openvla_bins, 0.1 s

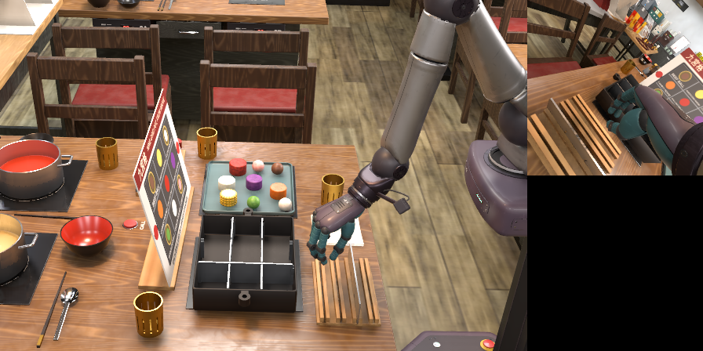R 137 171 1523, -14 86 49, -90 9 -43, 12, tips 15 34 124, 24 60 125, 7 61 125, -10 41 66, -22 39 60. Base. Camera 1060, 3 -84 -54

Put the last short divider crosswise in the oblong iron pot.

136 128 128 127 140 135 31 128 128 128 128 128 128 128 128 128 128 128 128 128 128 128 128 128 128
